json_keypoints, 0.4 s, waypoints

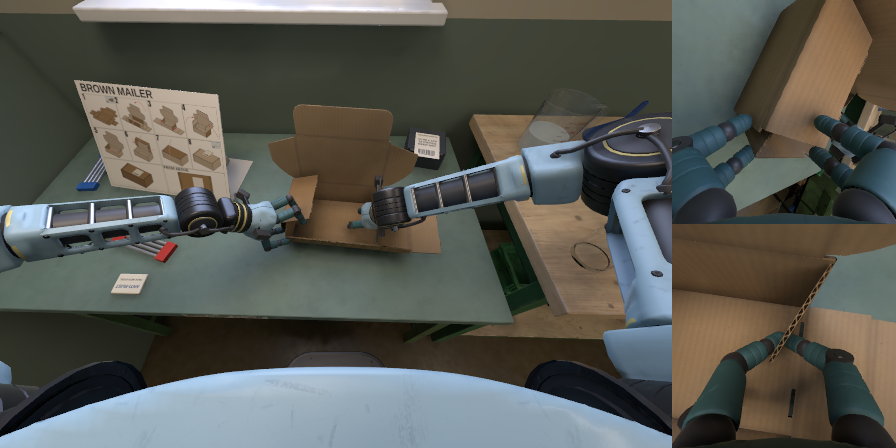R 499 -102 21, 48 1 -88, 4 -100 1, 0, tips 21 -5 130, 19 8 130, -19 68 128, -19 -64 125. L 437 104 82, 33 -62 -71, 35 -62 70, 58, tips 18 36 119, 19 -38 119, -19 -37 119, -19 35 118. Base. Head 0 57. Camera 118 2 583, 54 0 -84, 0 -100 0
{"right": {"points": [441.4, -103.3, 125.9, 498.5, -92.1, 20.4, 499.3, -112.1, 20.6], "thumb": [21.3, -4.7, 130.4], "index": [18.6, 7.9, 130.2], "middle": [-18.6, 68.0, 128.2], "ring": [-18.6, -63.9, 125.2]}, "left": {"points": [397.7, 178.6, 167.2, 450.3, 79.7, 109.1, 423.4, 128.2, 54.4], "thumb": [18.3, 36.3, 119.0], "index": [18.6, -37.8, 119.2], "middle": [-18.6, -37.2, 119.1], "ring": [-18.6, 34.6, 118.3]}, "base": [0.0, 0.0, 0.000], "head": [-0.001, 0.998]}

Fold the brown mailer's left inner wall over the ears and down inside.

{"right": {"points": [441.1, -105.0, 112.9, 497.7, -92.2, 7.4, 498.6, -112.1, 7.3], "thumb": [18.5, 20.0, 114.5], "index": [18.6, -30.1, 99.8], "middle": [-18.6, 64.5, 130.0], "ring": [-18.6, -65.6, 124.9]}, "left": {"points": [408.8, 163.4, 169.8, 476.7, 77.4, 107.8, 441.2, 120.4, 56.0], "thumb": [18.3, 36.2, 119.0], "index": [18.6, -36.0, 118.8], "middle": [-18.6, -36.1, 118.9], "ring": [-18.6, 37.8, 119.6]}, "base": [0.1, 0.0, 0.000], "head": [0.000, 0.998]}
